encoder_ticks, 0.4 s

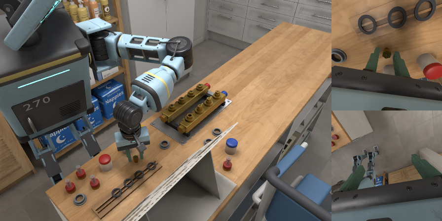R joints 40 132 6 116 -42 92 -157, 307 -394 345, 0 0 -100, 0 -100 0, 110. L joints 118 39 -105 116 -92 78 56, 426 157 30, 0 1 -100, -36 -93 -1, 32. Torso joints 438. Base. Camera 989 -93 763, -62 43 -65, 59 80 -3
2500,3556,2116,3372,1567,3095,262,110,3385,2494,848,3370,998,2931,2680,32,438,0,0,2048

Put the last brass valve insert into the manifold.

2500,3556,2116,3372,1567,3095,262,110,3385,2494,848,3370,998,2931,2674,0,438,0,0,2048
